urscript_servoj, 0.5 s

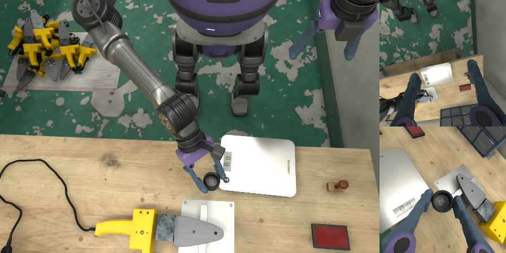R joints 75 12 -85 58 -114 42 9, 720 -18 98, 56 39 -73, 64 -76 8, 42. L joints 109 42 -92 101 106 -98 59, 471 205 298, 0 0 -100, 0 100 0, 100. Torso joints 286. Camera 836 -24 761, -37 -8 -93, -6 100 -6
servoj([1.3111, 0.2181, -1.4840, 1.0071, -1.9822, 0.7277, 0.1519]) # right
rq_move(147) # right
servoj([1.9020, 0.7388, -1.6009, 1.7587, 1.8497, -1.7128, 1.0378]) # left
rq_move(0) # left
set_torso([0.286])

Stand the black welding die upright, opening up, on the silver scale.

servoj([1.3001, 0.0660, -1.5193, 1.0569, -2.1224, 0.8087, 0.4229]) # right
rq_move(160) # right
